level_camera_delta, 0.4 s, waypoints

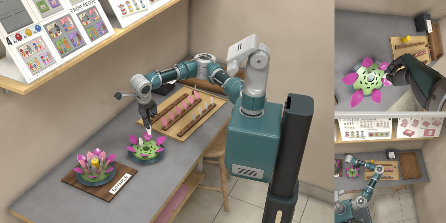R -86 1013 1395, 21 91 -36, -4 38 93, 0, tips 15 41 124, 23 53 125, 6 52 125, -10 43 56, -22 42 51. Base. Camera 1125, 0 56 83, 100 0 0

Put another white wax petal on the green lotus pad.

R488542493497508498500t501519492i498491496m499489494r500499500l501499501 B500500500
